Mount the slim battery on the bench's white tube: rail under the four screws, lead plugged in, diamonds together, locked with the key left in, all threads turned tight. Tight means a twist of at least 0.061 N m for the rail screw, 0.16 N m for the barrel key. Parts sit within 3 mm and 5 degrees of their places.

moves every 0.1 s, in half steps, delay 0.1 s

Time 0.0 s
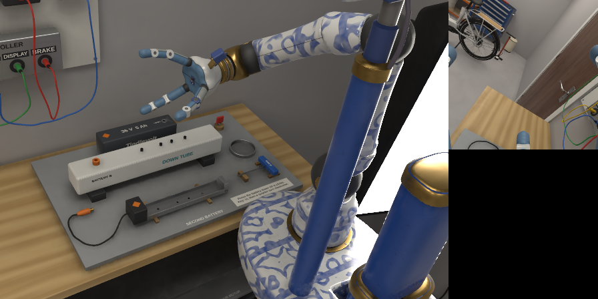C537 R482635470423507436436493576142t500418647i571541647m429541647e585591466

hold
R500494500
R500480500e500482500
R500464500e500464500
R500454500e502456499
R500454500e502458499
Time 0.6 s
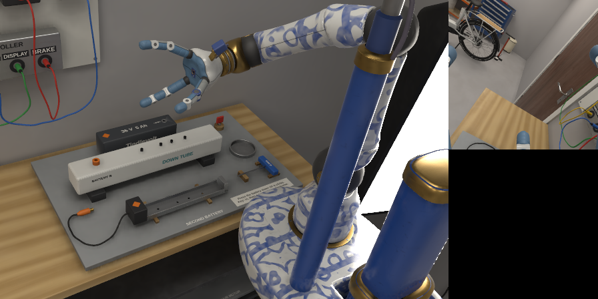C537 R482629470423507436436493576142t500418647i571541647m429541647e586587466

R500460500e498458501
R500474500e495464503
hold
hold
hold
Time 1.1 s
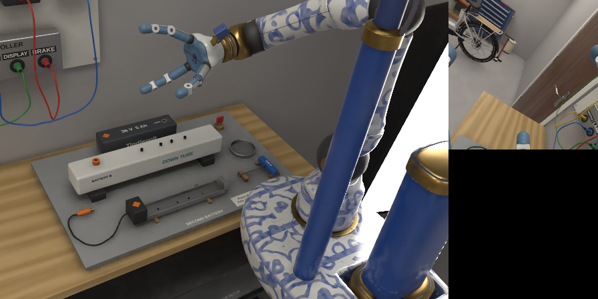C537 R482622470423507436436493576142t500418647i571541647m429541647e585578466

hold
hold
R501500502
R502504504500502496500
R503512510497504486500
R507522517495506475500
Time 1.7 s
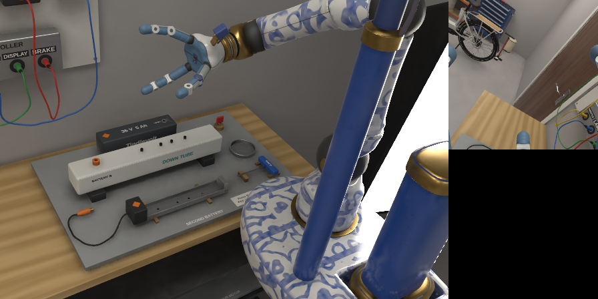C537 R482623470423509437436496577142t500418647i571541647m429541647e586578466

R510534526493510467500
R516544537493516458500
R523550549491524450500
R528554562490534444500
R535556576490542441500
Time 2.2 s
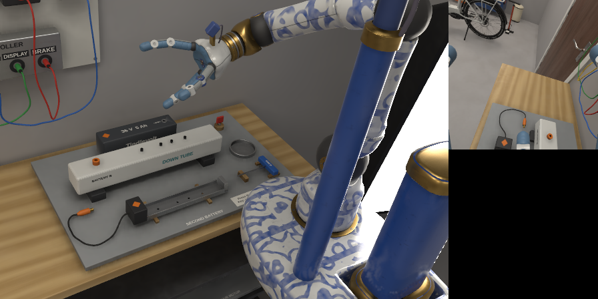C537 R487637483422538450458527586142t500418647i571541647m429541647e588578463

R543554590489552442500
R552550602490562444500
R562542612493570449500
R569528617497578458500
R574514621499582466500e511504471
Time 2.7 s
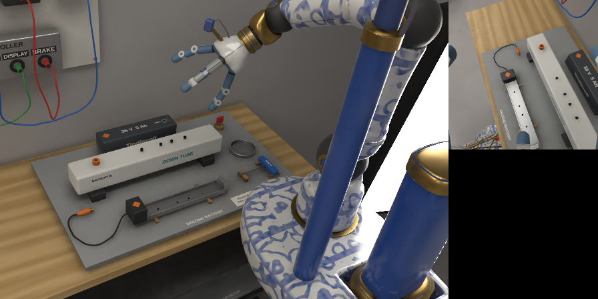C537 R503651513430571490530541586142t500418647i571541647m429541647e591579456

R579502618503582476500e511504474
R581490613506580485500e508506473
R578478603508574493500e503506473
R574470592511568499500e502506474
R566466578513560502500e503506476
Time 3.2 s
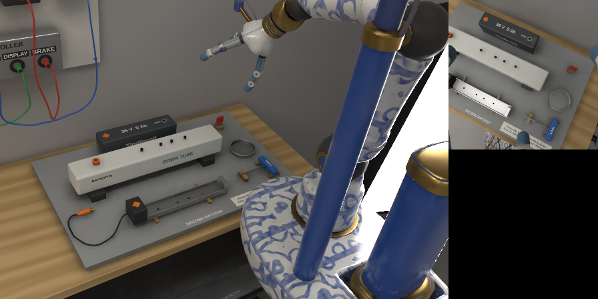C537 R524648544449578537583533545142t500418647i571541647m429541647e593580450

R557464562513550507500e502504478
R547468547513538507500e499504482
R534474536510528506500e498502488
R521482521506518503500e498502492
R509492509503508501500
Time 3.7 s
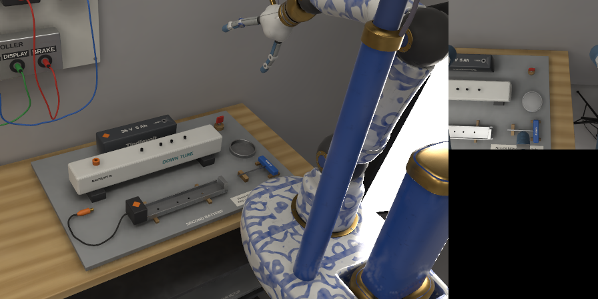C537 R536640557461571558592535518142t500418647i571541647m429541647e593581447

R504498503
hold
hold
hold
B500503500
B501512500
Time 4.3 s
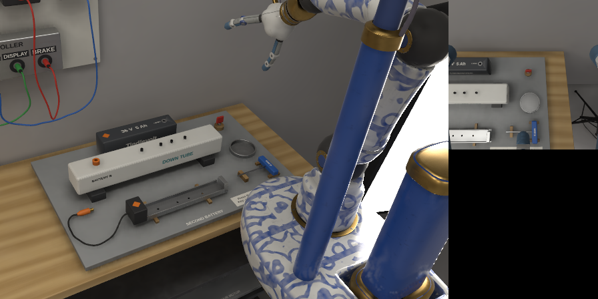C537 R537640557461571559592535518142t500418647i571541647m429541647e592581446

B503523500
B505534499
B506540499
B505542499
B505540500
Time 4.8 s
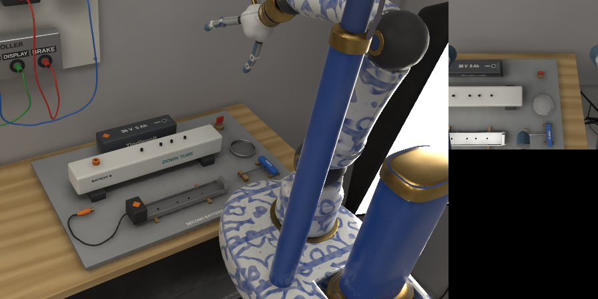C537 R520640550462571559592535517142t500418647i571541647m429541647e576581439

B504533500
R501500502 B503523500
B501512500
hold
hold
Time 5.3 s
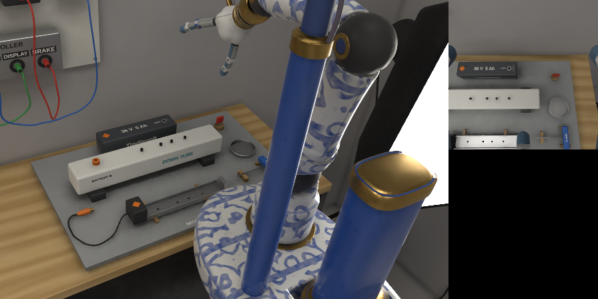C537 R509640545462571559592535517142t500418647i571541647m429541647e565581435

hold
hold
hold
B497503500
B491509500
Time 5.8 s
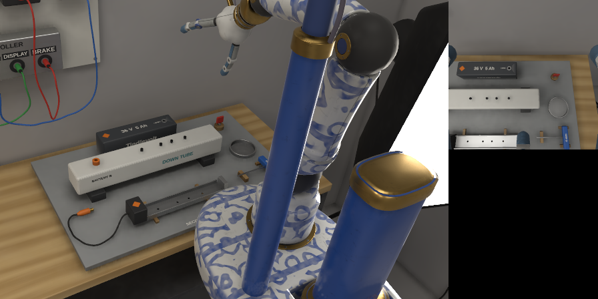C537 R510640545462571559592535517142t500418647i571541647m429541647e565581434

B484516500
B479521499
B477523499
B478522499
B482518500
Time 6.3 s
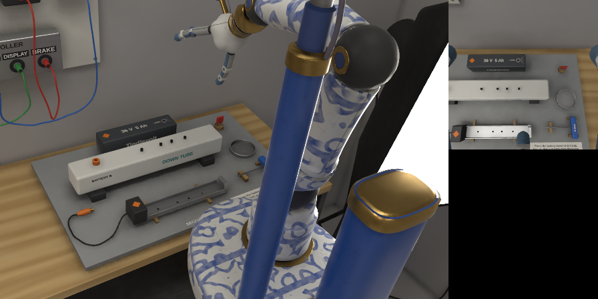C537 R506640532462571559592535517142t500418647i571541647m429541647e562581423

B489511500
hold
hold
hold
hold
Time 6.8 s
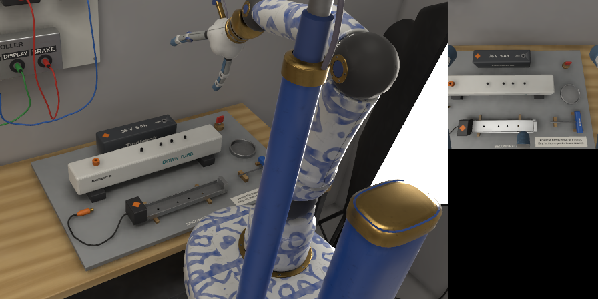C537 R505640527462571559592535517142t500418647i571541647m429541647e561581416

hold
hold
R505506502495502503500t500504500i497498500m503498500
R512512505490504508500t500509500i492495500m508495500
R524524510484508513500t500512500i490494500m510494500
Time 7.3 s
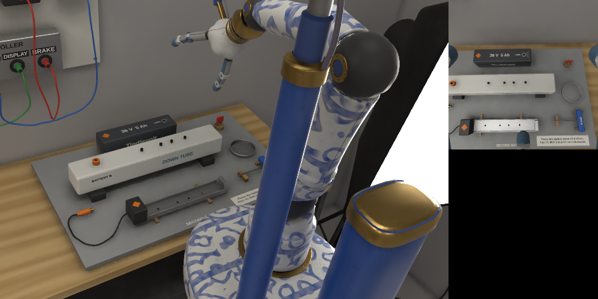C537 R506641527461572558592537515142t500421647i569540647m431540647e561581416

R534534511476514518500t500510500i491495500m509495500
R543544515468518520500t500507500i491495500m509495500
R550554520461520524500t500505500i497498500m503498500
R556558522457522526500t500505500i497498500m503498500
R556558522456524524500t500505500i497498500m503498500
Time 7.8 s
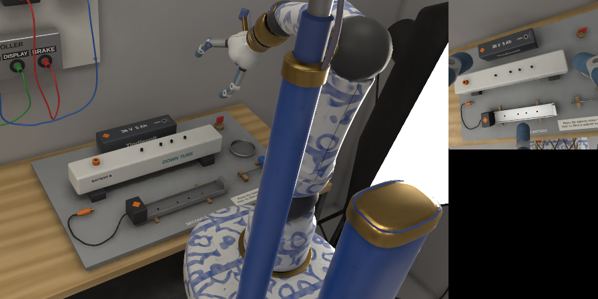C537 R516652530454578542583555488114t500435647i556532647m444532647e560579426

R555558520456526520500t500507501i484491500m517491500
R555558520454526516500t500498500i499500500m501500500
R557558521453526514500t500500499i497498500m503498500
R556560522453526514500t500499499i505503499m494503499
R556560522452526513500
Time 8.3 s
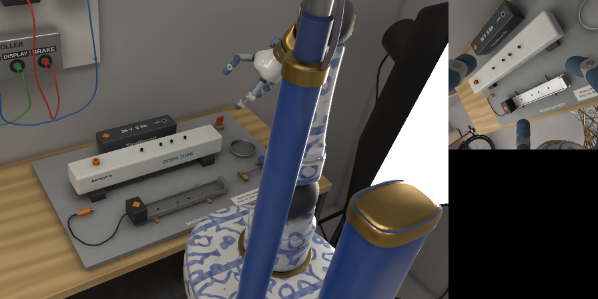C537 R533670536446583517562552441101t500439647i550529647m450529647e550580456

R556560522452526508500
R555560520453526506500
R555558520452526504500
R556558522451526502500
R556560522452526499500
